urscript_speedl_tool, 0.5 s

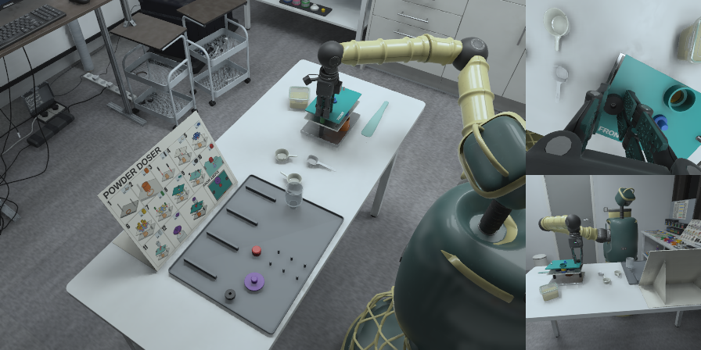R 213 1044 1248, 0 100 0, 40 0 92, 25. Base. Camera 1185, -1 75 67, 100 1 0

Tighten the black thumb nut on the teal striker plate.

speedl(in_tool([0.000, -0.001, 0.000, 0.00, 0.00, 1.93]), a=5)
rq_move(206)
set_base([0.000, 0.000, 0.000])
